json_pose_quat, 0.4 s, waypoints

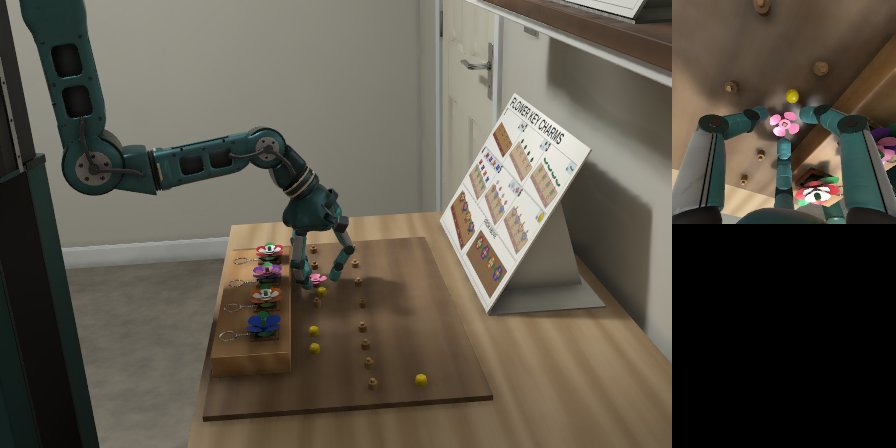R 390 149 32, 0 0 -100, -97 -26 0, 44, tips 0 -30 153, 26 15 152, -26 15 152. Base. Camera 707 -1031 592, -21 91 -36, 98 21 -5
{"arm": {"position": [0.390, 0.149, 0.032], "rotation": [0.001, 0.794, -0.608, -0.001], "gripper": 0.044, "thumb": [0.000, -0.030, 0.153], "index": [0.026, 0.015, 0.152], "middle": [-0.026, 0.015, 0.152]}, "base": [0.000, 0.000, 0.000]}

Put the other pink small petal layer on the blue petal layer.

{"arm": {"position": [0.389, 0.149, 0.030], "rotation": [0.000, 0.794, -0.608, -0.001], "gripper": 0.035, "thumb": [0.000, -0.024, 0.153], "index": [0.023, 0.013, 0.153], "middle": [-0.022, 0.013, 0.152]}}
